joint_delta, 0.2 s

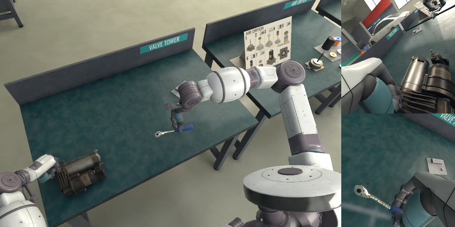R joints 143 36 -98 110 -85 87 -87, 656 -31 156, -44 18 -88, 83 -29 -47, 12, tips 22 42 152, 33 74 154, 9 75 154. L joints 111 69 -69 70 124 -68 -63, 811 539 97, 12 -16 -98, -54 81 -20, 0, tips 30 -55 100, 25 -63 154, 8 -54 93. Torso joints 276. Base. Camera 209 401 1134, 45 -37 -81, -58 -81 5

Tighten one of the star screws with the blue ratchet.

R487436517429563505499488t506541480i497479492m498481491 L494494494495493505495500t500500500i498491502m500500500 T498 B500500500
